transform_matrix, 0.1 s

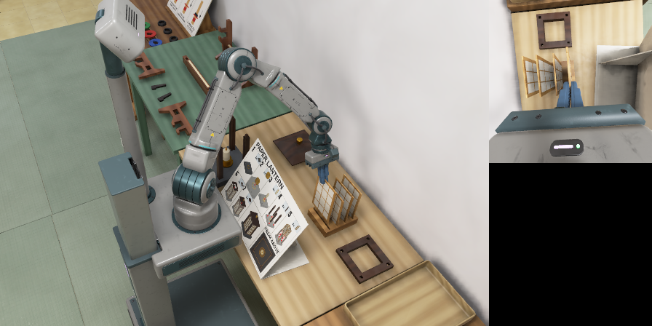R 522 -71 238, 0 -37 -93, -100 -1 0, 3. Base. Camera -248 -878 1498, 32 59 -74, 89 -46 2
matrix: 0.009 -1.000 0.000 0.522 -0.928 -0.008 -0.373 -0.071 0.373 0.004 -0.928 0.238; gripper: 0.003
base: 0.000 0.000 0.000

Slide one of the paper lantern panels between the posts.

matrix: 0.008 -1.000 -0.002 0.513 -0.927 -0.007 -0.374 -0.044 0.374 0.005 -0.928 0.278; gripper: 0.000
